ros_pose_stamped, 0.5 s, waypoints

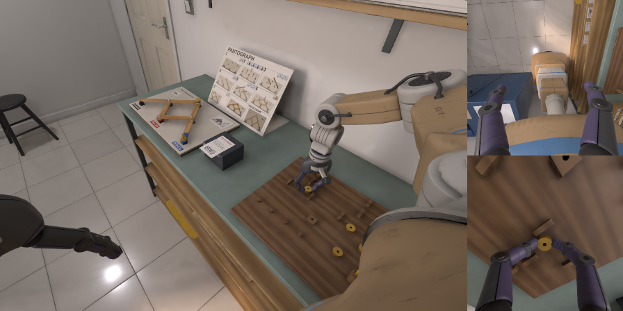R 302 -577 25, 0 0 -100, 61 79 0, 20, tips 0 -19 145, 0 17 146. L 283 48 350, -1 0 -100, 0 -100 0, 126, tips 0 75 146, 0 -74 147. Base. Head -40 42. Camera 81 -57 636, 57 -48 -67, -64 -77 0
right_pose: {position: {x: 0.3024, y: -0.5767, z: 0.0253}, orientation: {x: 0.323, y: 0.946, z: -0.002, w: 0.000}}
right_gripper: {position: 0.0200}
right_thumb: {thumb_x: 0.0000, thumb_y: -0.0191, thumb_z: 0.1452}
right_index: {index_x: 0.0000, index_y: 0.0175, index_z: 0.1458}
left_pose: {position: {x: 0.2834, y: 0.0480, z: 0.3501}, orientation: {x: -1.000, y: -0.001, z: 0.004, w: 0.002}}
left_gripper: {position: 0.1261}
left_thumb: {thumb_x: 0.0000, thumb_y: 0.0745, thumb_z: 0.1460}
left_index: {index_x: 0.0000, index_y: -0.0740, index_z: 0.1466}
base: {forward: 0.0000, left: 0.0000, turn_left: 0.000}
head: {pan: -0.700, tilt: 0.735}

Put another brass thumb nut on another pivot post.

right_pose: {position: {x: 0.3026, y: -0.5766, z: 0.0798}, orientation: {x: 0.319, y: 0.948, z: 0.000, w: 0.001}}
right_gripper: {position: 0.0061}
right_thumb: {thumb_x: 0.0000, thumb_y: -0.0151, thumb_z: 0.1442}
right_index: {index_x: 0.0000, index_y: 0.0125, index_z: 0.1443}
left_pose: {position: {x: 0.2837, y: 0.0479, z: 0.3500}, orientation: {x: -1.000, y: -0.001, z: 0.005, w: 0.002}}
base: {forward: -0.0002, left: 0.0000, turn_left: 0.000}
head: {pan: -0.698, tilt: 0.735}
